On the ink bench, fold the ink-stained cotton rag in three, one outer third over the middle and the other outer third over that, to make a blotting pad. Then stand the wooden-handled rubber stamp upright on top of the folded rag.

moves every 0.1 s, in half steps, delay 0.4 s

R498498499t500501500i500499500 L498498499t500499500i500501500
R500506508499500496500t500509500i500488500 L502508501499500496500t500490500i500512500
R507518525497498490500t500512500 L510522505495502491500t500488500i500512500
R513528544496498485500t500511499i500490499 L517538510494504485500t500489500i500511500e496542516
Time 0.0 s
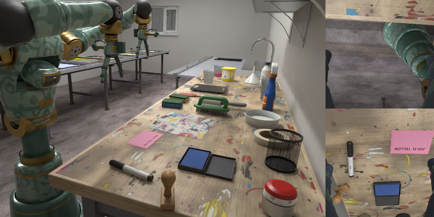C518 R466532419500600500537500593083t500451596i500549597e427498370 L482523494500600500463500407083t500550596i500451597e444495542

R519538557494498481500t500508499i500490499 L525552514492502481500t500492500i500510500e495556518
R523546566491498478500t500506500i500489500 L530562516489502478500t500494500i500511500
R525550572490498474500t500505500i500488500 L533566520488504474500t500495500i500511500
R526552574492496473500t500505500i500488500 L535570519490504474500t500495500i500511500
R526552574492496473500t500506500i500488500 L534570517490504474500t500494500i500512500
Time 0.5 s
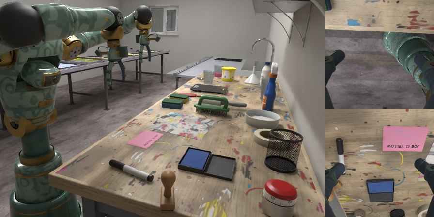C518 R470538428510599496536500593059t500465596i500534597e432499376 L487531496510599495462499408059t500536597i500465597e443504545

R528554573492498473500t500507500i500495500 L534570517488504474500t500493500i500505500
R528554573490498474500t500508500i500495500 L534572517488504474500t500492499i500506499
R525556572490496472500t500511500i500497500e519526586 L532574516488504474500t500489499
R524562568492496471500t500503499i500492498e511530586 L527574515488504474500t500497499i500508498e493506504
R518564555493496475500t500504500i500498500 L520570511488504474500t500494499i500514496
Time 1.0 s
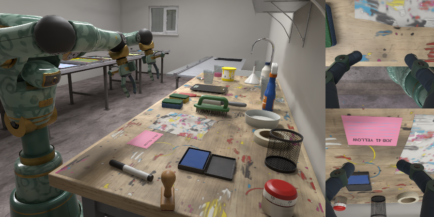C518 R479553448534593489533499594034t500473596i500518597e441505394 L497551501533593484458499409035t500526597i500481597e436516550

R512564540494498479500t500503500i500495499 L512564507489504478500t500499500i500501500
R507556523496498485500t500508498i500491497e499554538 L507552502494502485500t500494499i500504499
R502546508498498492500t500501500i500499500e498556515 L502540499498502492500t500498501i500494502e515496496
R498528501499500496500t500500501i500505502e497540505 L498524499499500496500t500499501e513492494
R498510499i500507502
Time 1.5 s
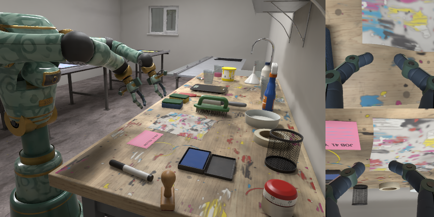C518 R485570465556581483530500595019t500483596i500513596e444514415 L505571505552581473455500411014t500517596i500492595e433518551

Ri500504501
L498498499
hold
hold
hold
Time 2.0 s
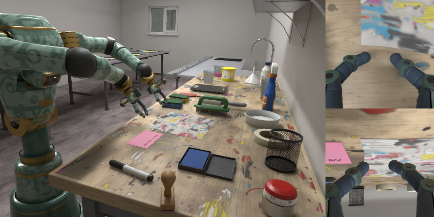C518 R486577466559579482530500596019t500485597i500514597e443522417 L506577505555579472454500411018t500515596i500486597e434518551

R495496497 L495496497
hold
R495496497
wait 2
R507508496e499518502 L507506494
R519518494e495532504 L518514491500502500500
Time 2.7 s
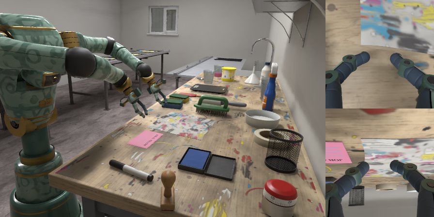C518 R486576466559579482530500596019t500485597i500514597e443522417 L505577505555579472454500411018t500515596i500486597e434518551

R527524492499502502500e493534510 L526522488
R526528490e494524514 L526528488e541502478
R517528493e495522512 L518528491
R508522498e492526509 L507524494
R502516499e495520510 L501516496
R499512498e495518506 L499510498
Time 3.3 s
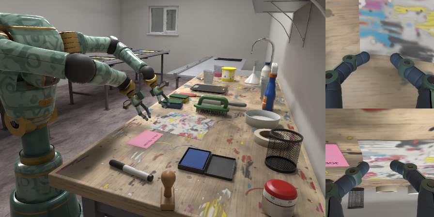C518 R491581465558579481530501595019t500485597i500514597e442528418 L510581503555579472453500411018t500515596i500486597e442517547

L498504499
Li500499500
R498504499
hold
Rt500505500i500496500 Lt500495500i500504500
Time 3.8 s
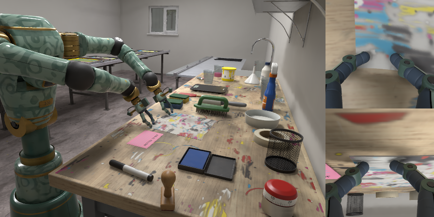C518 R493586465558579481530501595018t500485596i500514597e441532419 L512586502555579471454500411018t500515596i500486597e445518545

R498504501 L497504497
R499504502i500495500 L494504495
R501504504t500506499i500495500 L497504497t500495500i500504500
R502506506t500507499i500495500 L497504497t500495500i500504500
R499504504i500495500 Li500504500
Rt500507499i500495500 L498504499t500495500i500505500
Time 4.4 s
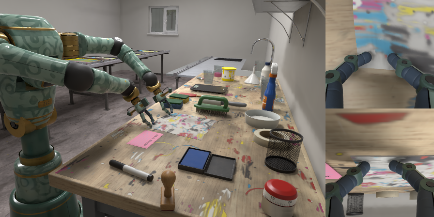C518 R493586465558579481530501595016t500486597i500512597e441532420 L512586501555578471453500411012t500511596i500488596e445518545

R499504502i500495500 Lt500495500
Rt500506500i500495500 L498504501502500499500t500495500i500505500
R498504501t500505500i500495500 Lt500495500i500505500
Rt500506500i500494500 L498502501t500494500i500505500
Rt500507499i500493499 L499504502t500493499i500506499
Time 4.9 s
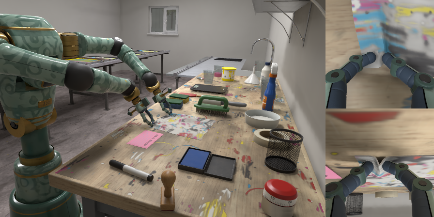C518 R493586466558579481530501595004t500491597i500506597e441533421 L512586500555579471453500412003t500507597i500493597e445518545

Rt500508499i500493499 Lt500493499i500508499
Rt500506498i500494498 Lt500496498i500505498
Rt500511495i500487494 Lt500490495i500512494
Rt500515492i500480489 Lt500485492i500518490
Rt500517491i500478487 Lt500483491i500521488
Re493520498
R494502500501500502500 L495502504503500503500
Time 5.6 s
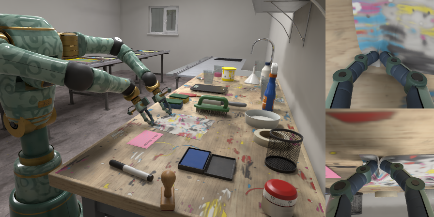C518 R493585466558579481530501595000t500493598i500504598e441533421 L512585500555578471453500412000t500505598i500495598e445518545

R486496502504500505500 L485494506504500505500
R471490508505500509500 L472488510505500509500
R454486513507500510500 L454484513508500514500t500485493i500519490
R442488517508502514500t500513494i500483491 L442486517511500518500t500488495i500514493
R435492519509502516500t500510496i500487494 L435492521512500519500t500490496i500512495
R431496522509500518500 L432496524511500522500i500513494
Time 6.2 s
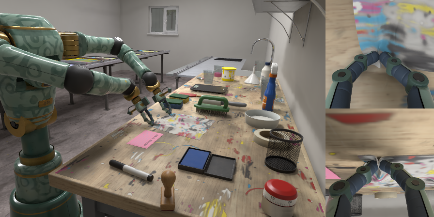C518 R492585467556581482530500595000t500494598i500504598e440534419 L510585501553580472453500412000t500505598i500495598e443518546

R430498523511500518500 L430496523511500522500
R432496524511500518500e498506501 L433496522510500520500t500490495
R439496520509500516500 L439498520510500520500
R447498518508500514500 L449498517509500516500
R458498512505500511500 L458498514508500512500
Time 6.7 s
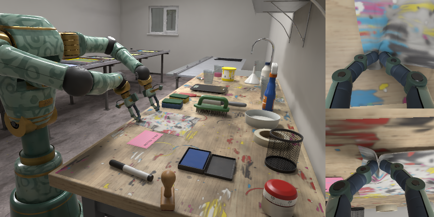C518 R476583473543589489531497595000t500493598i500504599e440537417 L494583507537591481453500412000t500504598i500494598e431518552

R471498508504500507500 L471498508505500509500
L486498502
hold
R498498499
hold
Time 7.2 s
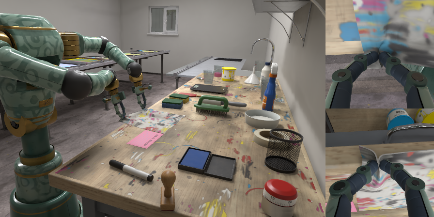C518 R462583478532595496532494595000t500493598i500504599e439539417 L480583513522597488453500412000t500504598i500494598e424518554

R498494499501500502500 L499494498503498503500
R501484496502500506500 L503484495507498508500
R506478492505502509500 L508478491508500514500
R512474490508502514500 L512474490512500519500
R518474489511500516500 L516474489514500525500
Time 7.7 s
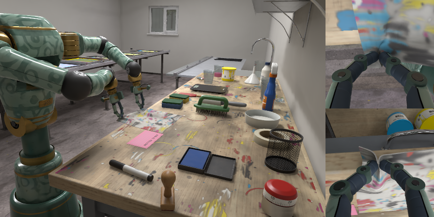C518 R461583478530595496532493595000t500493598i500504599e439538417 L479583513520597489454500411000t500504598i500494598e424517554

R521476486511500518500 L521476486514500527500
R523480485510500520500 L527478484515500529500
R527484484512500519500 L528482483517500530500
R528488483512500519500 L530486483517500530500
R528492481512502519500 L530492481515500529500e570490446
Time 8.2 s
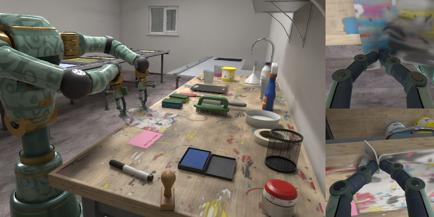C518 R464577476519598503533491594000t500493598i500504599e440537414 L483577511503600499454501411000t500504598i500494598e433517551

R528498481512500519500 L530498481515500529500e568490439
R530504481512500519500 L530504483517500528500
R528510481510500520500 L530510483517500528500
R527514484510500520500 L527514484517500528500
R523516485509500518500 L523518485515500529500
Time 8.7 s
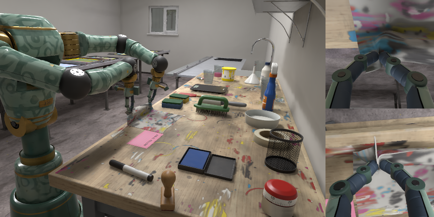C518 R472574472500599514536487592000t500493598i500504599e440536412 L491574506475596514454500411000t500504598i500494598e452515539

R517518487509502516500 L519520486514500525500
R510518491508500514500 L514518490512500519500
R505516494507500510500e503482526 L507516494509500516500
R503510495504502507500e504476520 L501510498505500511500
L499504498
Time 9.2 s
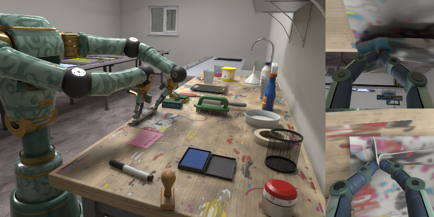C518 R480578468481595523539485591000t500493598i500504599e440536415 L499578502449582527453501412000t500504598i500494598e467517520

R497498497
L496498499500500500500
hold
hold
hold
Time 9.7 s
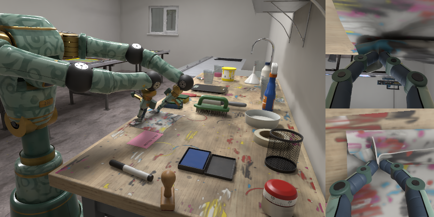C518 R482581467475593528541484590000t500494598i500504599e441533420 L501581501441574532453501412000t500504598i500494598e471523508

hold
R491498498 L494496500
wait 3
R495498497499498498500t500509496i500488494 L496498499499500498500t500492496i500511495
R496496499496498495500t500501498i500497497 L496496499498500494500t500500498i500503497
R496494499490498488500t500492498i500509498 L496492499495500491500t500510498i500493498
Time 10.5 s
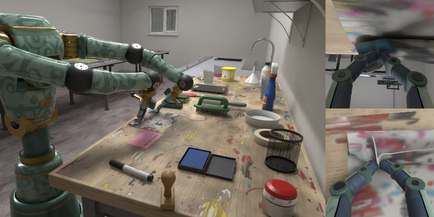C518 R482581467475593528541484590000t500494598i500505599e441533419 L501581501441574532453500412000t500504598i500494598e471523508

R494488500485496484500t500489498i500513498 L494486500492500486500t500513499i500488499
R492474500482496482500t500489499i500513499 L493472498491500484500t500512500i500488500
R490464503482496482500t500495500i500508500 L487462500491500484500t500506500
R476472517483496484500 L466472506493498483500
R461486532485498484500 L447492511491498484500
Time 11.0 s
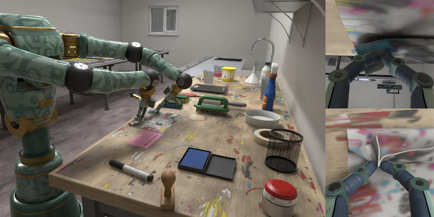C518 R482581467480595522538487591007t500490597i500507597e441533419 L501580501445578530453500412007t500510597i500492597e471522511

R463512530484498482500 L457522508491500484500
R478534517484498482500 L481542499491500484500e490504515
R503540497486498481500 L515540487491500484500e507508490
R522534481490498480500 L542526479491500484500
R535520469494498479500 L555514482491500484500
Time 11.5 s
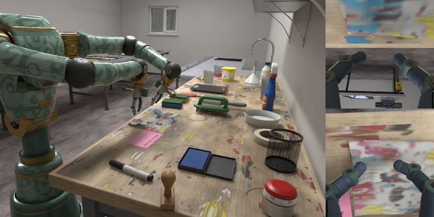C518 R477575472496600506534496594025t500482596i500518597e442529417 L493576503458588522454500411025t500518597i500482597e463516526

R541508463494498479500e503492489 L558502483493500483500
R541500461492498479500e505486488 L556488484493500483500
R540492459492498479500 L555476482491500484500
R539480464494498479500 L552468479491500484500
R537468470493498477500 L547466476491500484500
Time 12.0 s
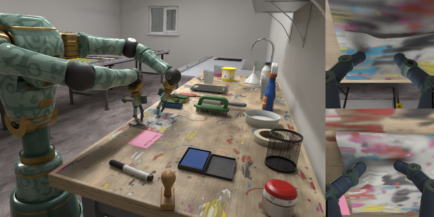C518 R483584467516599495532500595025t500482596i500518597e441531418 L504584499473595514454500411025t500518597i500482597e465518523

R534466473494498479500 L543470477493500483500
R529470477495498483500 L540474480494500485500
R523476479497500488500 L531478485495500491500
R516482483 L521484488
R505490490 L510490493
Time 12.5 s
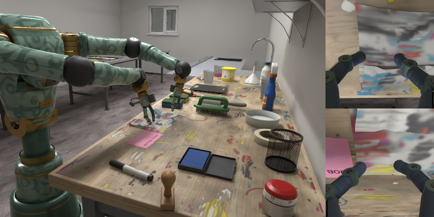C518 R495579458536593489530500595025t500482596i500518597e443526413 L519577493488599506454500411025t500518597i500482597e469517516

R499496496
hold
hold
hold
R498498499
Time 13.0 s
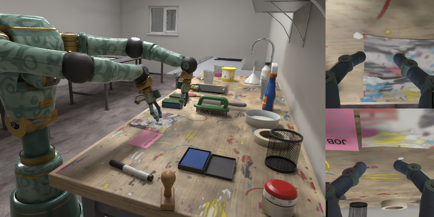C518 R500575455540591487530500595025t500482596i500518597e443524411 L526574491492600504454500411025t500518597i500482597e471517511

hold
R498498499
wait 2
R501510498500498500500t500501500i500499500 L492510500t500498500i500501500
R507522496t500505499i500493499 L486524502500498500500t500495498i500507498
R511530495500498500500t500502500i500497500 L485534504502496499500t500497500i500503500e499510498
R511534495500496500500t500504499i500494499 L485538504501496498500t500496499i500506499
R505532496t500500501i500501500 L488534501t500501501i500499501
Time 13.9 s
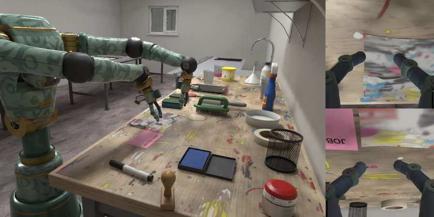C518 R500576455540591488529500596024t500482596i500518597e443525412 L525575491492600504454500411025t500518597i500482597e471517512

R501526498 L490526503
R499516498i500502501 L494516500t500501501
R498510499t500499500 L496510499
hold
R498506499500500500500 L498506499
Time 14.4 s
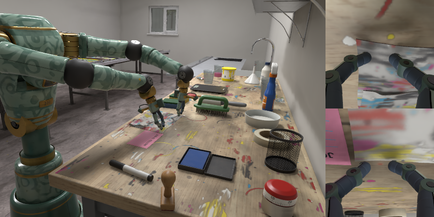C518 R503585454540591488527500596017t500486597i500514596e442530416 L523585492493600504456501410018t500515596i500486597e470520513

Lt500501500
hold
Rt500504500i500496500 Lt500496500i500504500
R498504499 L495504497
R497504503 L494504495
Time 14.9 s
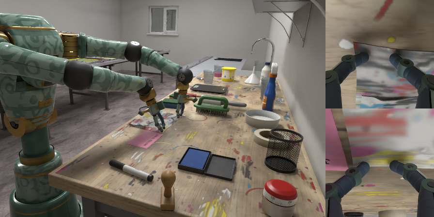C518 R504586454541590488527500596018t500485596i500514596e441531417 L522586492493600504456501410018t500514596i500485596e470521512

R497504505t500505500i500496500 L494504495t500496500i500504500
R497504505i500496500 L494504495t500496501i500504501
Rt500505500i500496500 Lt500496501
R499504502t500505500i500501500 L496504499t500496501i500504501
Rt500505500 L496506499t500499500i500505500
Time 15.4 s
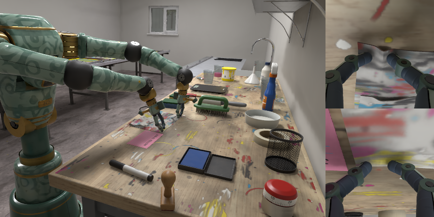C518 R504586455541590488527501596013t500488596i500511596e441531418 L522586491493600504456501410011t500511596i500489596e470521512

Rt500504500 Lt500501500i500505500
R496502501t500504500 L496504499i500505500
Rt500504500 Li500504500
R496504501t500504501 Lt500500501i500502500
Rt500504501 Lt500495498i500506497
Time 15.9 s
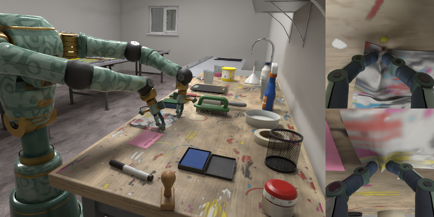C518 R504586455541590488527501596006t500493596i500511596e441531419 L522585490493600504456501410002t500507596i500494597e470521512

Rt500504501 Lt500491496i500512493
Rt500501499i500498500 Lt500489495i500516491
Rt500505497i500491497 L498504501t500489495
Rt500509494i500485494
Rt500511494i500483493
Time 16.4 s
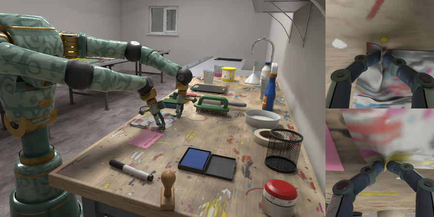C518 R504586456541590488527501596002t500499597i500511596e441531419 L522586490493600504456501410001t500507596i500496596e470521512

Ri500484493
L496504499e498518501
Le495530504
Le494534502
Le494534500
Le493534498
Le493534496
